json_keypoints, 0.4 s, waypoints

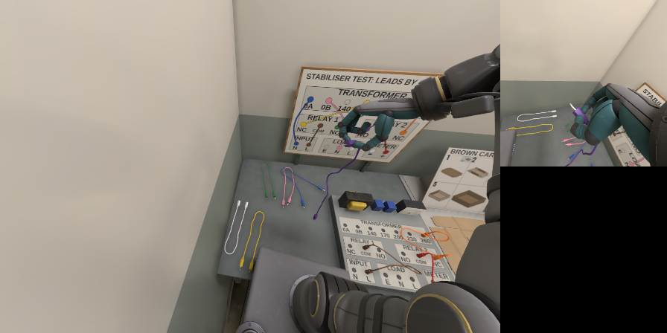R 314 47 528, -26 22 -94, 65 76 0, 2, tips 17 27 90, 15 47 92, 5 38 53. Base. Camera 13 179 765, 62 17 -77, 26 -97 0
{"arm": {"points": [344.7, 21.2, 641.3, 306.5, 39.0, 528.4, 321.1, 56.0, 528.4], "thumb": [16.7, 27.4, 90.4], "index": [15.4, 47.0, 91.6], "middle": [5.5, 37.9, 52.8]}, "base": [0.0, 0.0, 0.000]}

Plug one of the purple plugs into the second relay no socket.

{"arm": {"points": [344.6, 21.2, 641.4, 307.2, 39.9, 528.5, 320.3, 55.1, 528.4], "thumb": [16.8, 33.1, 88.4], "index": [16.1, 42.2, 88.9]}, "base": [0.1, 0.0, 0.000]}
